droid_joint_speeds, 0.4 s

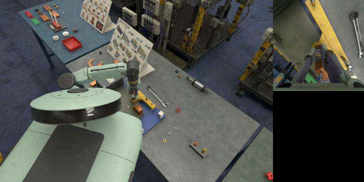R joints -61 102 68 128 -113 -99 84, 566 -35 83, -1 0 -100, 41 -91 0, 16. Torso joints 613. Base. Camera -91 -245 1005, 59 17 -79, 28 -96 0

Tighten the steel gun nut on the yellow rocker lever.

[0.00, 0.04, 0.02, 0.00, -0.01, 0.03, 2.00, 0.94, -0.001, 0.000, 0.000, 0.000]
